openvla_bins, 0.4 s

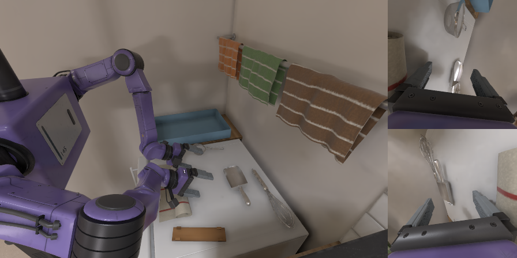R 36 220 697, 85 29 43, -47 78 41, 94. L 3 139 818, 86 28 43, 46 -79 -40, 94. Base. Camera 644, -2 -82 -57

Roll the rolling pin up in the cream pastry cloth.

128 128 128 128 128 128 255 128 128 128 128 128 128 255 128 128 128
